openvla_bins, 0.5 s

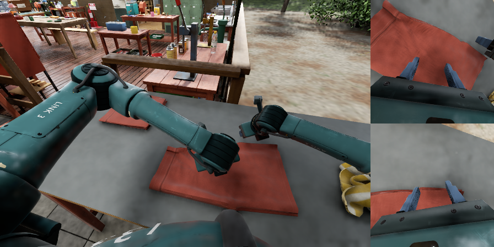R 263 31 608, 15 21 97, 95 -30 -9, 65. L 93 123 497, 12 32 94, 96 -27 -3, 64. Base. Head 15 42. Camera 1307, 0 -74 -67

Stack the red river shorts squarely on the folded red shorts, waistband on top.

101 149 128 145 141 178 150 154 164 113 147 145 175 149 128 128 128 128 128
